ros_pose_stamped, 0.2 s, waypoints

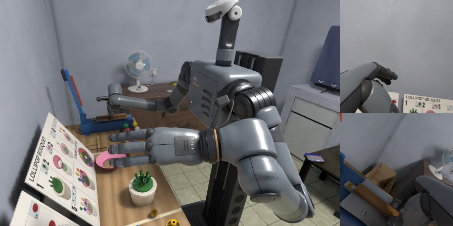R 473 -485 871, 0 -2 -100, 7 -100 2, 13, tips 16 32 124, 25 62 124, 6 62 125, -14 43 56. L 442 318 1175, 44 -73 -52, -89 -30 -33, 96, tips 17 13 122, 29 -106 123, 6 -107 125, -18 -107 121. Base. Camera 506 667 1415, -31 -85 -42, -95 32 5
right_pose: {position: {x: 0.4733, y: -0.4848, z: 0.8714}, orientation: {x: 0.999, y: 0.035, z: 0.000, w: 0.012}}
right_gripper: {position: 0.0134}
right_thumb: {thumb_x: 0.0157, thumb_y: 0.0318, thumb_z: 0.1236}
right_index: {index_x: 0.0248, index_y: 0.0618, index_z: 0.1245}
right_middle: {middle_x: 0.0056, middle_y: 0.0617, middle_z: 0.1248}
right_ring: {ring_x: -0.0136, ring_y: 0.0431, ring_z: 0.0560}
left_pose: {position: {x: 0.4421, y: 0.3176, z: 1.1746}, orientation: {x: 0.660, y: -0.571, z: 0.465, w: 0.149}}
left_gripper: {position: 0.0960}
left_thumb: {thumb_x: 0.0168, thumb_y: 0.0126, thumb_z: 0.1220}
left_index: {index_x: 0.0291, index_y: -0.1060, index_z: 0.1235}
left_middle: {middle_x: 0.0056, middle_y: -0.1069, middle_z: 0.1246}
left_ring: {ring_x: -0.0180, ring_y: -0.1070, ring_z: 0.1210}
base: {forward: 0.0000, left: 0.0000, turn_left: 0.000}

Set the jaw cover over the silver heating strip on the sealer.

right_pose: {position: {x: 0.4735, y: -0.4848, z: 0.8662}, orientation: {x: 0.999, y: 0.035, z: 0.000, w: 0.012}}
right_gripper: {position: 0.0000}
right_thumb: {thumb_x: 0.0167, thumb_y: 0.0438, thumb_z: 0.1204}
right_index: {index_x: 0.0248, index_y: 0.0562, index_z: 0.1228}
right_middle: {middle_x: 0.0056, middle_y: 0.0559, middle_z: 0.1228}
right_ring: {ring_x: -0.0134, ring_y: 0.0432, ring_z: 0.0560}
